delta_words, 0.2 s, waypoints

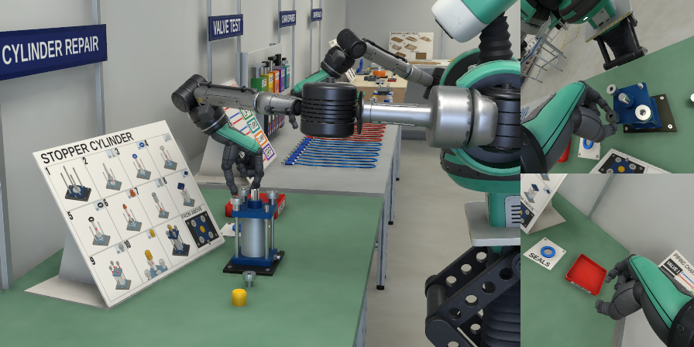R 112 294 1868, 0 100 0, -98 0 21, 23, tips 15 20 124, 15 73 125, 6 44 75, -10 40 66, -22 39 60. L -33 376 1537, 0 100 -1, -98 -1 -18, 11, tips 14 -28 125, 15 -65 126, 7 -43 74, -10 -40 66, -21 -39 59. Base. Camera 525, 0 22 98, 100 0 0

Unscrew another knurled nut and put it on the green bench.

R near 1 close 1t500500500i500499500m501500500r500500500l500500500 L near 2 ccw 28 close 11t501490497i502509497m500500498r500500499l500500499 B500500500
